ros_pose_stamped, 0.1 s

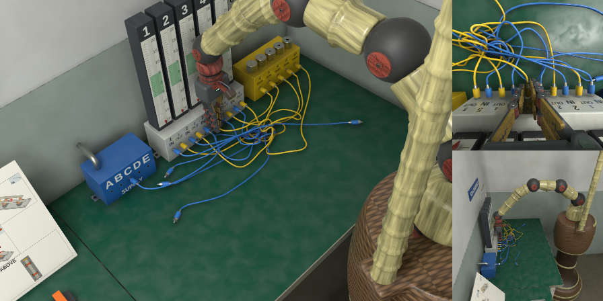R 705 273 60, -1 0 -100, -40 92 0, 12. Base. Camera -396 584 1186, 64 -20 -74, -36 -93 -6
pose: {position: {x: 0.7045, y: 0.2730, z: 0.0596}, orientation: {x: 0.204, y: -0.979, z: 0.001, w: 0.003}}
gripper: {position: 0.0123}
base: {forward: 0.0000, left: 0.0000, turn_left: 0.000}

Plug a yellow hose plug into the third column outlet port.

pose: {position: {x: 0.7026, y: 0.2717, z: 0.0589}, orientation: {x: 0.203, y: -0.979, z: 0.000, w: -0.006}}
gripper: {position: 0.0000}
base: {forward: 0.0002, left: 0.0001, turn_left: 0.000}
